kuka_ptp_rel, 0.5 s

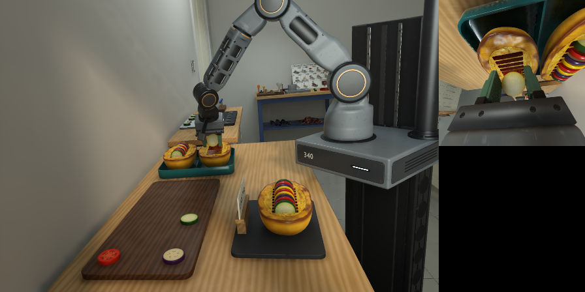R joints 47 34 110 -38 38 111, 312 -376 958, -23 -31 -92, 79 -61 1, 44. Torso joints 578. Base. Camera 902 586 1253, -52 -81 -27, -82 56 -10

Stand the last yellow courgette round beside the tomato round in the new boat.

PTP_REL {A1 0.81, A2 0.99, A3 0.20, A4 -3.06, A5 -0.80, A6 2.22}
GRIP(42.4)
